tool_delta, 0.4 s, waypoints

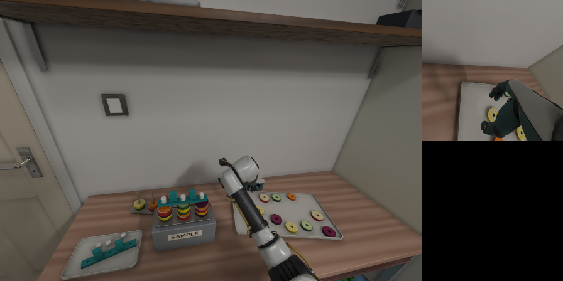R 176 522 547, -1 100 -1, 58 1 81, 54, tips 15 12 125, 24 81 126, 6 82 125, -10 40 66, -22 40 59. Base. Camera 622, 2 44 90, 100 -4 0

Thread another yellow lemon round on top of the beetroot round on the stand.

R440528559499500514501t500500500i500500500m500500500r500500500l500500500 B500500500
